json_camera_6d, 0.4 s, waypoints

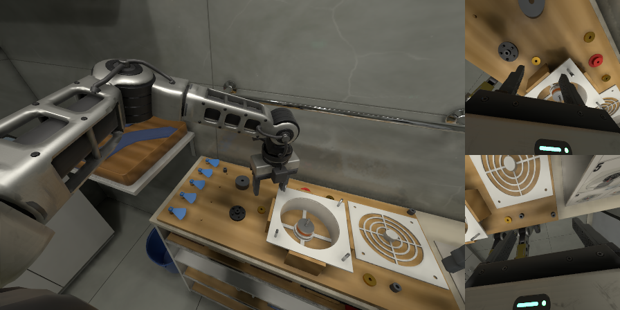R 446 207 299, 0 77 63, 94 22 -27, 110. L 105 95 508, 2 74 68, 98 -16 14, 68. Base. Camera 1319, 0 -77 -63
{"right": {"position": [0.446, 0.207, 0.299], "rotation": [0.348, -0.595, 0.724, 0.938, 0.221, -0.268], "gripper": 0.110}, "left": {"position": [0.105, 0.095, 0.508], "rotation": [-0.213, -0.658, 0.722, 0.977, -0.158, 0.144], "gripper": 0.068}, "base": [0.000, 0.000, 0.000]}

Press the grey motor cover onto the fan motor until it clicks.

{"right": {"position": [0.446, 0.207, 0.298], "rotation": [0.348, -0.595, 0.725, 0.937, 0.221, -0.269], "gripper": 0.110}, "left": {"position": [0.037, 0.047, 0.596], "rotation": [-0.167, -0.688, 0.706, 0.985, -0.139, 0.099], "gripper": 0.068}, "base": [0.000, 0.000, 0.000]}
